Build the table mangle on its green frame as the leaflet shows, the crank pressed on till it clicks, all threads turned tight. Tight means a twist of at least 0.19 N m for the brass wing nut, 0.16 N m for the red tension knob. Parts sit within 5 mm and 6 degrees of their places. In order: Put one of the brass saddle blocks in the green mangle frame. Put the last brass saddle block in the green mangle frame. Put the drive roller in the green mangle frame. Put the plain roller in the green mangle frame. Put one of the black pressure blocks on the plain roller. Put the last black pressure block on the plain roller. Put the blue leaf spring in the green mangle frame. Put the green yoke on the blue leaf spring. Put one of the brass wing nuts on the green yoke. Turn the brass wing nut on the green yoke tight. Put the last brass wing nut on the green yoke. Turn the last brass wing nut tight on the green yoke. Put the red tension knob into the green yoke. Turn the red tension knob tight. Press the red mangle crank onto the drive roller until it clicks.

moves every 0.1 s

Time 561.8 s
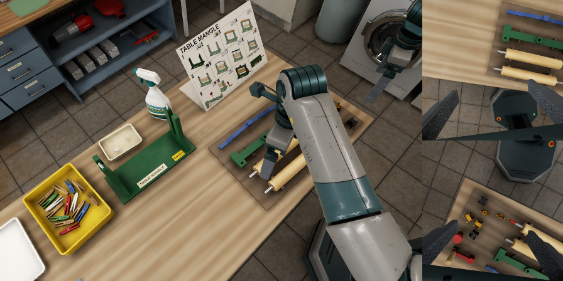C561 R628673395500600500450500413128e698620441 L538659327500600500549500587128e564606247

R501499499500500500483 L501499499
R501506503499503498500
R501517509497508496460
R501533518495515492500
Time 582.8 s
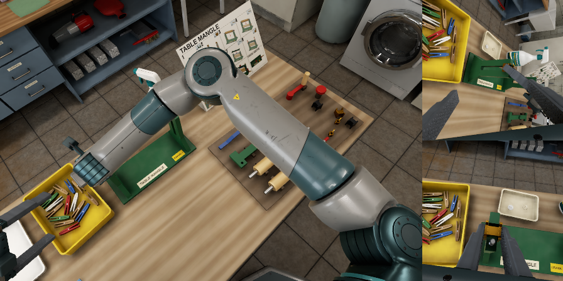C561 R405696339464584541575500566029e500604345 L389673293525562574520421558128e427627177

R501554499e487537494
R502554499e489536494
R502550499e488534492
R501543499
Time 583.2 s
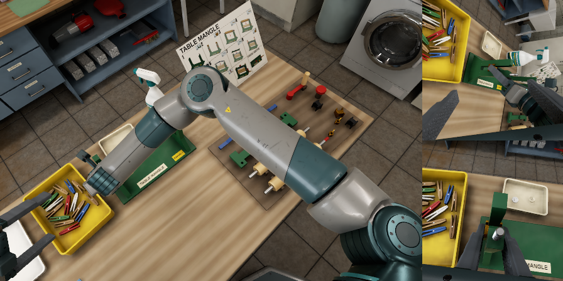C561 R405713339464583542575500566029e497615344 L389673293526562574520421558128e427627177

R501533499
R501522499
R501512499
hold
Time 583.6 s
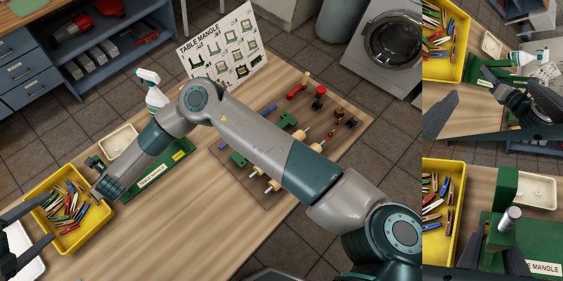C561 R405723339464583541575500566029e495621342 L389673293526562574520421558128e427627177

hold
hold
R502500499500500500522
hold
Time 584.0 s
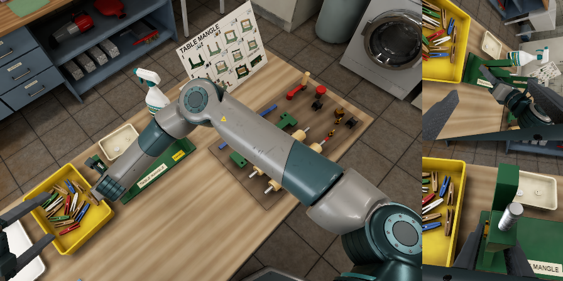C561 R405723339463583542575500566049e495622342 L389673293526562574520421558128e427627177

hold
R501498499
R502496498
R505486494
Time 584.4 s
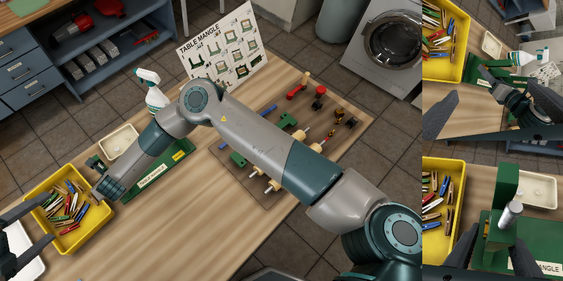C561 R405723339463583541575500566051e495622342 L389673293526562574520421558128e427627177

R510475489
R515462483e504475503
R520455478e507469504
R524451478e509467505
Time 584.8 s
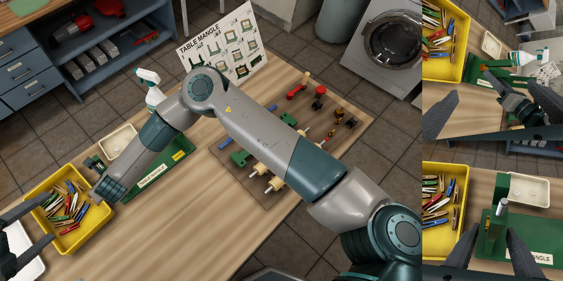C561 R409712334463583541575500566051e498614344 L389673293526562574520421558128e427627177

R530454481500501500500e513470508
R542467493500502499500e520478515
R554482506500504499500e529486523
R564496518499505499500
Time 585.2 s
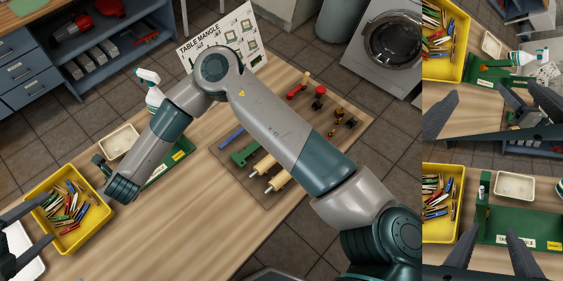C561 R423702332464583542576500564051e505606349 L389673293526562574520421558128e427627177

R568504524499506499500e547512537
R570508527499507499500
R570510527500507499500
R569509526500506499500
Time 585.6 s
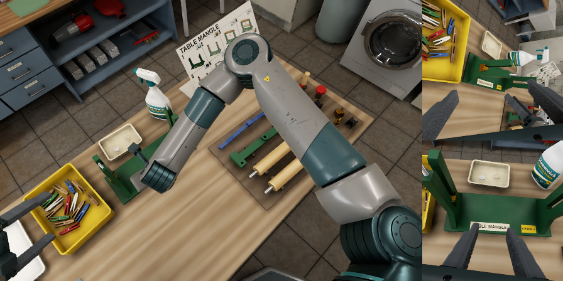C561 R445704340467584544581501559051e521609361 L389673293526562574520421559128e427627177

R569510525499506499500e555516528
R568509527499506499500e561522527
R568510529499507499500e563520524
R567509531500506499500e567518521
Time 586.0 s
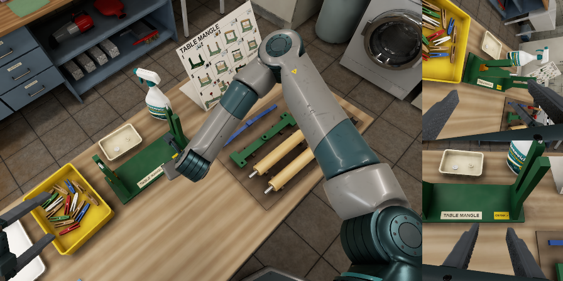C561 R467708349471584545585501553051e541615370 L389673293526562574520421559128e427627177

R566509532500506499500e571522517
R565509533500506499500
R564509535499507499500
R563509537499507499500
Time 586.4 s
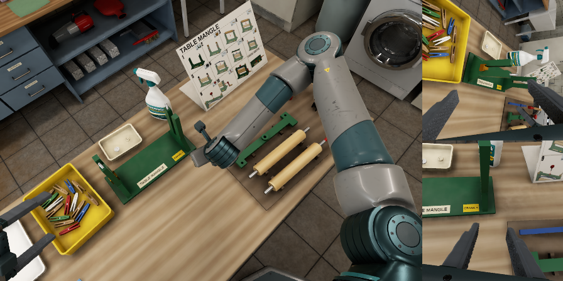C561 R488711360475585546588501548051e566621375 L389673293526562574520421559128e427628177

R562509538499506499500
R562509538500506499500
R563509537500506499500
R564508534500506500500
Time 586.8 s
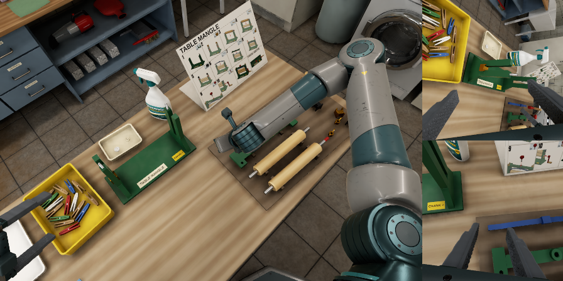C561 R508714373479586547591500542051e593626373 L389673293526562574520421559128e427628177

R566508531500506500500e574505480
R568507527500506500500
R569507524500506499500
R570508521499506499500
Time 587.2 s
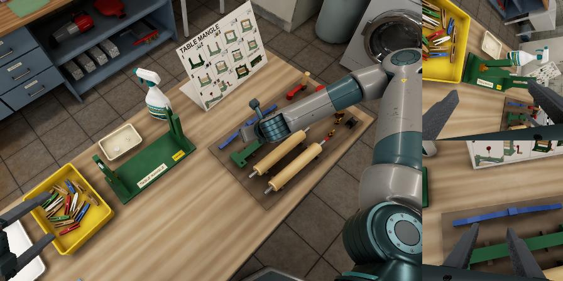C561 R530717382482586548593500535051e618627365 L389673293526562574520421558128e427627178

R571508519499506499500
R572508515499506500500
R573508512500506500500e559498458
R573508510500506500500
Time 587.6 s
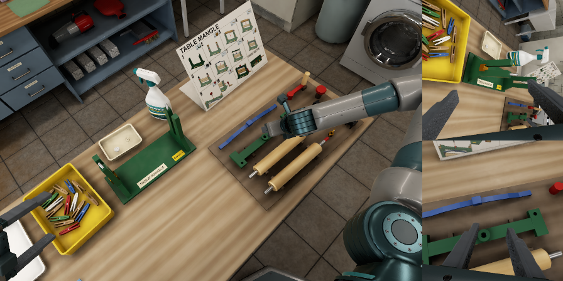C561 R553720387485587548596500529051e639626352 L389673293526562574520421558128e427627178

R573509510500506500500
R572508514499506500500
R571509517499506499500
R570508521499506499500
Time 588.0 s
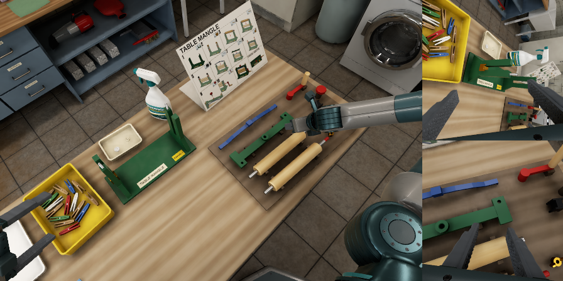C561 R577724391489587547597500523051e654623338 L389673293526562574520421558128e428628178

R569509523500506500500
R569508525500506500500
R569508525500506500500
R569508525499506500500
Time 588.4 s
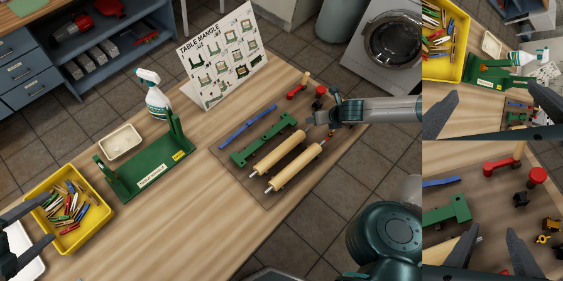C561 R599727399492588547599500517051e661618329 L389673293526562574520421558128e428628178

R568508525499506500500
R568509525499506499500
R566508525500506499500
R557507521500505499500
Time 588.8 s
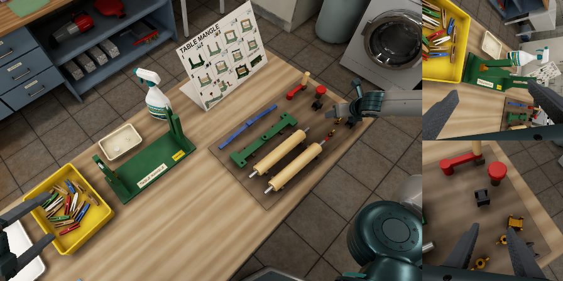C561 R621730408495588547599500510051e662613326 L389673293526562574520421559128e428628178

R545504516500504500500
R527502509
R514500504
hold
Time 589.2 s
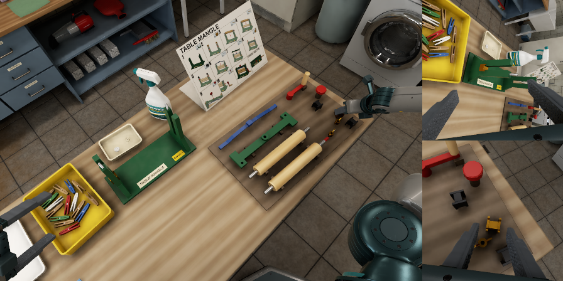C561 R630731411496588547600501507051e661610327 L389673293526562574520421559128e428628178

hold
hold
R501505502
R500511505
R500516508
